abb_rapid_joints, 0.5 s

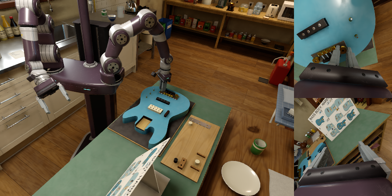R joints -18 -10 45 124 -50 -45 -136, 377 43 1090, 48 72 -49, 64 -68 -37, 94. L joints 121 19 32 105 1 25 2, -116 480 939, 1 0 -100, -82 -57 -1, 22. Torso joints 747. Base. Camera 965 549 1684, -78 -12 -61, -20 98 6
T_ROB_R: MoveAbsJ [-18.3,-10.5,44.5,124.2,-49.7,-44.7,-135.8], vmax, fine, tool0;
T_ROB_R: g_MoveTo 94.0;
T_ROB_L: MoveAbsJ [121.4,18.7,32.0,104.6,1.0,25.1,2.3], vmax, fine, tool0;
T_ROB_L: g_MoveTo 22.4;
Set_torso [746.6];
Set_base [0.0,0.0,0.0];

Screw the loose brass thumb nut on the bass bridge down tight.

T_ROB_L: MoveAbsJ [121.3,18.8,32.1,104.0,1.0,26.0,-35.1], vmax, fine, tool0;
T_ROB_L: g_MoveTo 37.4;
Set_base [0.0,0.1,0.0];
